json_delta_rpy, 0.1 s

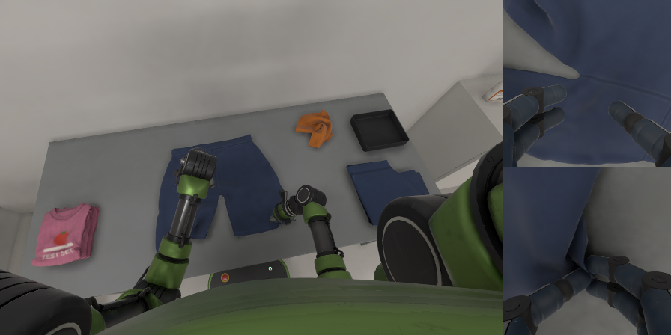R 299 -172 14, -1 0 -100, 0 -100 0, 0, tips 0 -5 141, 12 7 144, -12 5 143. L 458 88 191, 0 0 -100, 97 23 0, 38, tips 0 28 145, 12 -27 147, -12 -27 147. Base. Camera 93 -12 963, 44 -8 -90, -18 -98 0

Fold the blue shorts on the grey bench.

{"right": {"position": {"x": 0.0, "y": 0.0, "z": 1.5}}, "left": {"grip": 0.31}}
